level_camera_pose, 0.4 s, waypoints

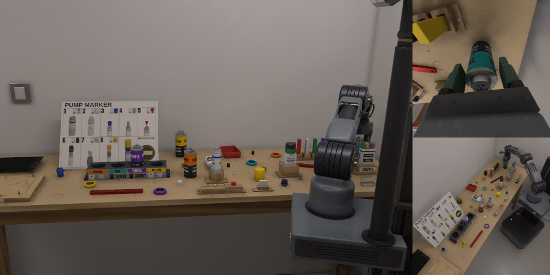R 686 554 1767, 0 100 0, 99 0 12, 66. Base. Camera 647, 0 29 96, 100 -1 0
R672638692500600500599500512066 B500500500

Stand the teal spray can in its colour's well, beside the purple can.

R672640692500600500599500512045
